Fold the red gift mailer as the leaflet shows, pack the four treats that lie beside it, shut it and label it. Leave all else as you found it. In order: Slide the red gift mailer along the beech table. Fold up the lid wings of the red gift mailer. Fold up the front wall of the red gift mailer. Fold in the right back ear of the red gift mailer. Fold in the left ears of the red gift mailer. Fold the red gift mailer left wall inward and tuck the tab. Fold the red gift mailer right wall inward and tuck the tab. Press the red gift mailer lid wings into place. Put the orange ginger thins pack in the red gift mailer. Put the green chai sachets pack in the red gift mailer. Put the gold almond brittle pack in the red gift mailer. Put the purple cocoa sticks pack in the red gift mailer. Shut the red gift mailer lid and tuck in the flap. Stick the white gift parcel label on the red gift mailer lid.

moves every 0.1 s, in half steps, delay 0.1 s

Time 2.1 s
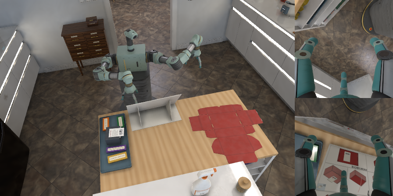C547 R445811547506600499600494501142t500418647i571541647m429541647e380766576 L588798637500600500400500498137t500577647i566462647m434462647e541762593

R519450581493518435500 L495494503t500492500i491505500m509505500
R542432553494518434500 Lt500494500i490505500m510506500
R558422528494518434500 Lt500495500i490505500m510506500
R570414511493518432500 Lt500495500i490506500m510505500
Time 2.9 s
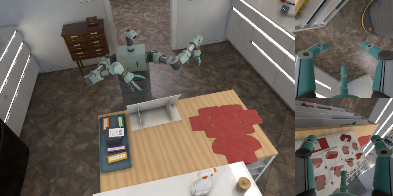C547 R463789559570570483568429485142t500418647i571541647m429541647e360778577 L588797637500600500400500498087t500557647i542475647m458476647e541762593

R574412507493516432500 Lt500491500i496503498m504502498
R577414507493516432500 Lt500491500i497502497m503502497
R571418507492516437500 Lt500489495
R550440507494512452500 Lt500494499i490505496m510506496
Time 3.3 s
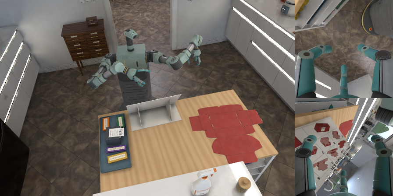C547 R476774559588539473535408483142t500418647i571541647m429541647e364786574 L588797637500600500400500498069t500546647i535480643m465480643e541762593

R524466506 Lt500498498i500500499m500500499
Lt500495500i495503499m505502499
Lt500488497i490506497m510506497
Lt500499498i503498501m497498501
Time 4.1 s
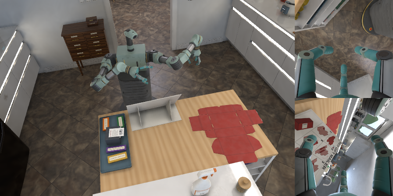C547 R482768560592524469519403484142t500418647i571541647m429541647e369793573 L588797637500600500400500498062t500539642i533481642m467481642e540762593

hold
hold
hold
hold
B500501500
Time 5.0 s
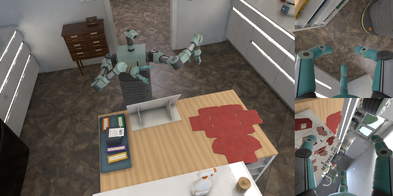C547 R484767559592523469519403484142t500418647i571541647m429541647e372793573 L590797637500600500400500497063t500540642i534480642m466480642e542762593

B504526504
B505531504
B506535505
B507540506
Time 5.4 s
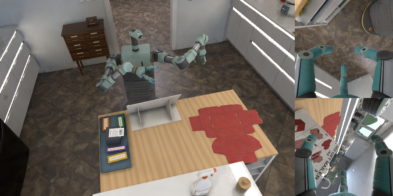C547 R497768558593524470520403484142t500418647i571541647m429541647e383793571 L602797637500600500400500496063t500540642i534480642m466480642e553762592

B508545506
B509549507
B509552508
B509556508
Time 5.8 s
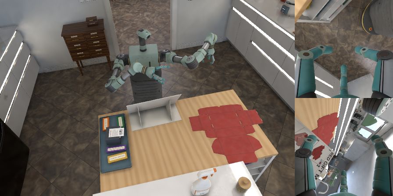C547 R518768557593524472520403485142t500418647i571541647m429541647e403793567 L621797637500600500400500494063t500540642i534480642m466480642e573762592

B510560508
B510563509
B511565509
B511567509
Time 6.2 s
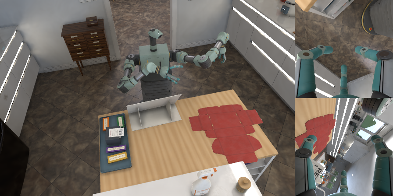C547 R546768555594524474520403485142t500418647i571541647m429541647e429793563 L647797639500600500400500492063t500540642i534480642m466480642e599762592

B512569510
B512570510
B512571510
B512572510
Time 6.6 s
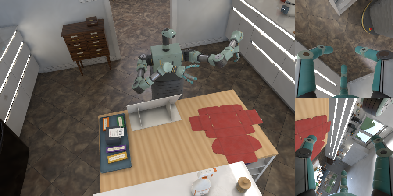C547 R577768554594524477521403486142t500418647i571541647m429541647e461793559 L677797640500600500401500489063t500540642i534480642m466480642e629762592

B512572510
B512572510
B511571510
B511570510
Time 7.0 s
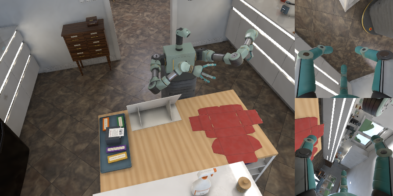C547 R611768554595524480521403486142t500418647i571541647m429541647e494793555 L707797643500600500401500486063t500540642i534480642m466480642e661762593

B511568510
B511567510
B511565509
B511562508
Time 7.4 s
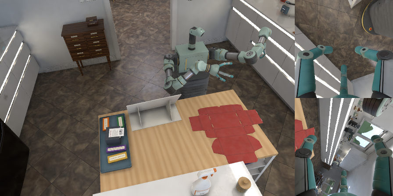C547 R642768555596524482522403487142t500418647i571541647m429541647e525793553 L736797647500600500401500484063t500540642i534480642m466480642e692762596

B510558508
B509555508
B509552508
B508548507
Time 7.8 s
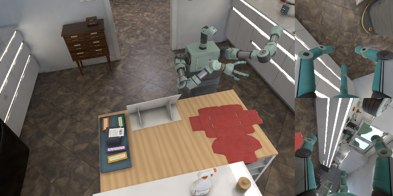C547 R669768556596524485522403487142t500418647i571541647m429541647e552793552 L761797650500600500402500481063t500540642i534480642m466480642e718762598

B507544506
B507539505
B506534505
B505529504
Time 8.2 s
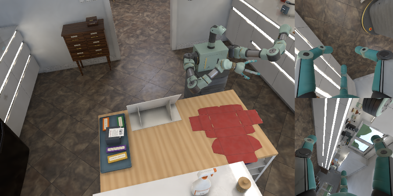C547 R689768558596524486522403488142t500418647i571541647m429541647e573793551 L779797654500600500402500480063t500540642i534480642m466480642e738762601

B504525503
B504519503
B503514502
B501508501
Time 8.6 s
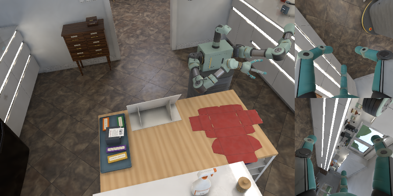C547 R699768559596524487522403488142t500418647i571541647m429541647e585793551 L788797655500600500402500479063t500540642i534480642m466480642e749762602

hold
hold
hold
hold
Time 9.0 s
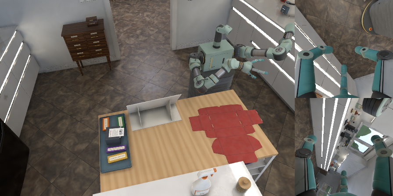C547 R700767559596524487522403488142t500418647i571541647m429541647e587793551 L789797656500600500402500479064t500540642i534480642m466480642e751762603

hold
hold
hold
hold
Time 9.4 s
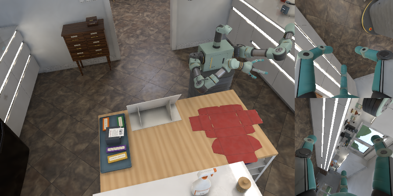C547 R700768559596524487522403488142t500418647i571541647m429541647e588793551 L790797655500600500402500479064t500540642i534480642m466480642e752762603

hold
hold
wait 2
R499496501
R499492499500502497500
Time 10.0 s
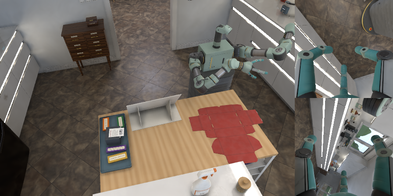C547 R700768559596524487522403488142t500418647i571541647m429541647e588793551 L790797655500600500402500479064t500540642i534480642m466480642e752762603

R501486493500502494500e499500499
R503480487501504490500
R506474481499506486500e499498499
R506468478499506483500e500498500
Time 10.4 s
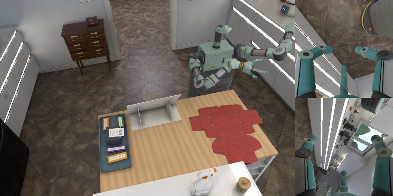C547 R701766557597521486519403487142t500418647i571541647m429541647e588792551 L789797656500600500402500479064t500540642i534480642m466480642e752762603

R508460475496506480500e500494500
R508454470496508478500e503498500
R508448467494508473500e500494500
R508444467494508471500e500494500
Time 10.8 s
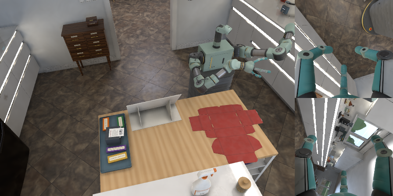C547 R703759553598509482507401488142t500418647i571541647m429541647e587791551 L789797655500600500402500479064t500540642i534480642m466480642e752762603

R505440464491506468500e500498500
R502438467488504468500e500496500
R501434469484502467500e500496500
R498432475481500467500e500492500
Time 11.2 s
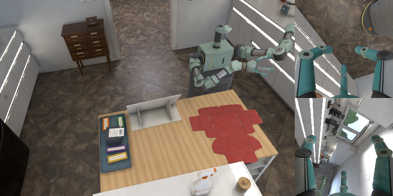C547 R704749546597491478490401494142t500418647i571541647m429541647e587790551 L789797655500600500402500479064t500540642i534480642m466480642e752762603

R497436479478498467500e497492500
R495438488474496469500e497490500
R494444495470492471500e500492500
R493452505466490475500e500490500
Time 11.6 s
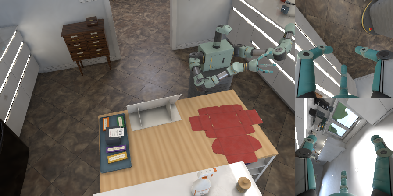C547 R704738543594471482472404506142t500418647i571541647m429541647e587788551 L790797655500600500402500479064t500540642i534480642m466480642e752762603

R495466512462486483500
R496480520460484488500
R497496524457480494500
R500512527456478501500e501488501
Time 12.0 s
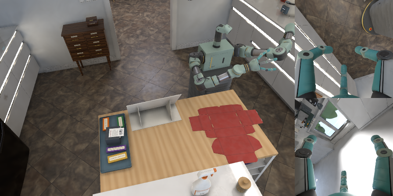C547 R704733545591460497461411523142t500418647i571541647m429541647e586786551 L789797655500600500402500479064t500540642i534480642m466480642e752762603

R503532527455476511500e501486501
R504554525455476521500e497486503
R504574520457478531500e501484501
R501594511457480540500e501484501
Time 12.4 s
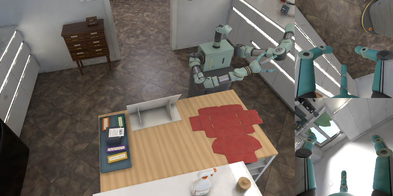C547 R705739550593467519462417540142t500418647i571541647m429541647e586784551 L789797655500600500402500479064t500540642i534480642m466480642e752762603

R494610500460482548500e499488501
R488624487464486553500e499488501
R477634472468490560500e501482501
R466640460473494567500e500484503
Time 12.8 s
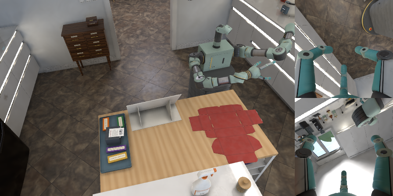C547 R704758549595498532479419555142t500418647i571541647m429541647e585782552 L789797655500600500402500479064t500540642i534480642m466480642e752762603

R453642448478500571500e504480501
R439638439482506575500e504484501
R426632430486512576500e504484501
R413624423489516576500e503484503
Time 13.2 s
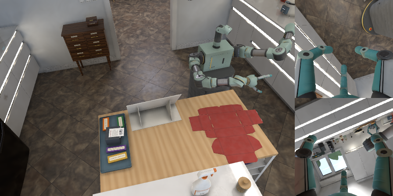C547 R697783540587539530511425565142t500418647i571541647m429541647e584779552 L789797655500600500402500479064t500540642i534480642m466480642e752762603

R401612418492522576500e502482504
R393598419495528573500e503484503
R387584422497532570500e503488503
R383572427500536567500e506488502
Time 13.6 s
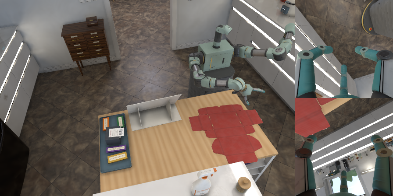C547 R680803526566573518548440564142t500418647i571541647m429541647e583777552 L789797655500600500402500479064t500540642i534480642m466480642e752762603

R382558434501538562500e506488502
R384544441499540558500e507486501
R389532447501540554500e504490504
R395524456500540548500e507490501
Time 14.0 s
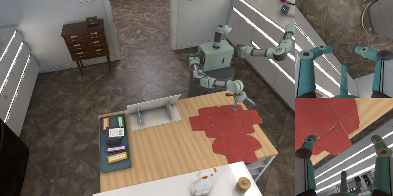C547 R661814514540592507578462550142t500418647i571541647m429541647e583775553 L789797655500600500402500479064t500540642i534480642m466480642e752762603

R401518464503540542500e507492501
R412510470501536538500e510494501
R419506474501534533500e507494501
R429502480499532528500e508492499
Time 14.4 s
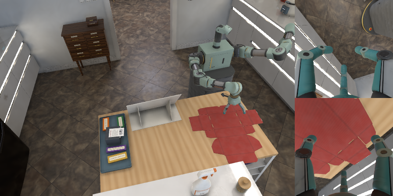C547 R644817507517598502594483530142t500418647i571541647m429541647e582773553 L789797655500600500402500479064t500540642i534480642m466480642e752762603

R438500485500528524500e508496499
R450498490500524518500
R461498493500518516500
R471496496499514510500
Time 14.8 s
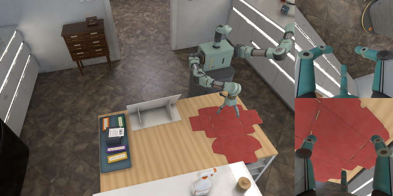C547 R634818504504600500599496514142t500418647i571541647m429541647e582772553 L789797655500600500402500479064t500540642i534480642m466480642e752762603

R480496498499508507500
hold
hold
hold
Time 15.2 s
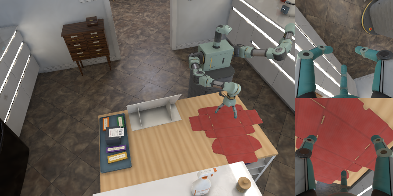C547 R631818504500600500600500509142t500418647i571541647m429541647e582771554 L789797655500600500402500479064t500540642i534480642m466480642e752762603

hold
hold
hold
R496496504
hold
R496496504
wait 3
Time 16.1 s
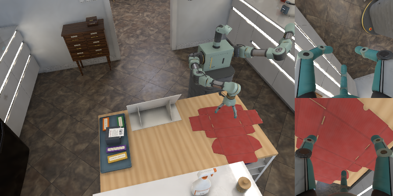C547 R631817504500600500600500510142t500418647i571541647m429541647e581771554 L789797655500600500402500479064t500540642i534480642m466480642e752762603

L496494502501502499500
L495490503506504500500
L490484505508506499500e495512490
L488478505513510501500e495516488
L483472507517514502500e493522483
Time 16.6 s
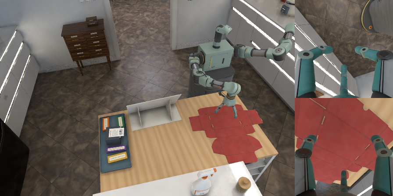C547 R631817504500600500600500510142t500418647i571541647m429541647e581771554 L789796656500600503402501481064t500540642i534480642m466480642e751762602

L481464507521518503500e490524481
L476458506527520503500e487528478
L472452502530522502500e484530475
L467446495534524504500e483538471
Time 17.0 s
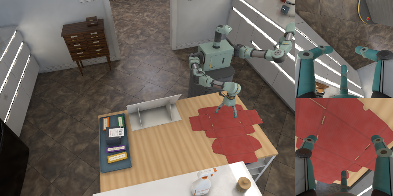C547 R631817504500600500600500510142t500418647i571541647m429541647e581771554 L786790657500599516400501491064t500540642i534480642m466480642e750765600

L461440490537528506500e481542470
L455434484542528510500e480550469
L450432478546530511500e475552468
L443430468549530514500e471554466
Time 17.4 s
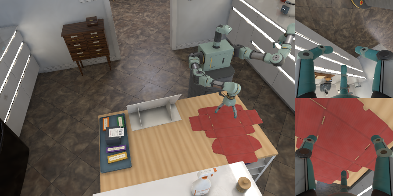C547 R631817504500600500600500510142t500418647i571541647m429541647e581771554 L780780656500593537400498507064t500540642i534480642m466480642e748772596

L436430457551530515500e471564466
L427430446554528518500e471568469
L421434436555526519500e464570468
L412442425557524521500e463576470
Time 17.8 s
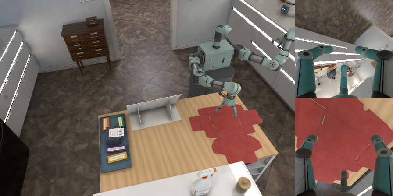C547 R631817504500600500600500510142t500418647i571541647m429541647e581771554 L770769649502578563403485521064t500540642i534480642m466480642e744781591

Re507508498 L403450414558522522500e457580473
L395460405560522523500e457584476
L386476397560518526500e452594479
L380478394567502524500e465594491
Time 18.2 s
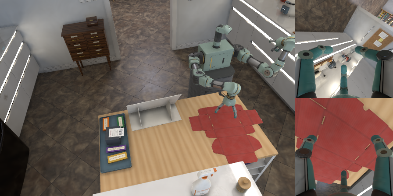C547 R631818504500600500600500510142t500418647i571541647m429541647e581771553 L754760634504553585410465526064t500540642i534480642m466480642e738794586

L374474392576476519500e498588511
L371480381583452512500e528584532
L383494381577430512500e558570552
L418504406551416521500e586540568
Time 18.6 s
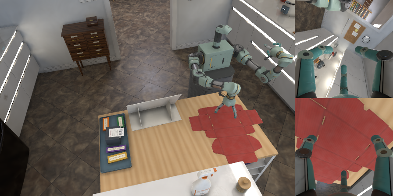C547 R630817504500600500600500510142t500418647i571541647m429541647e581772553 L733755615488512599413450496064t500540642i534480642m466480642e737809587

L415518427516404525500e591514569
L363544422478398518500e562500547
L307580399449402503500e525496520
L299594386456420469500
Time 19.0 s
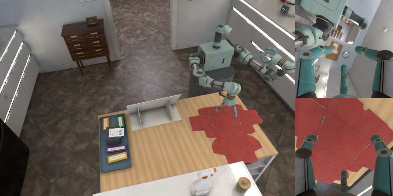C547 R631817504500600500600500510142t500418647i571541647m429541647e581772553 L713760600440498580435442450064t500540642i534480642m466480642e750814598

L335584394489440431500
L378566411528448405500
L409558425547446395500
L428556431551442393500
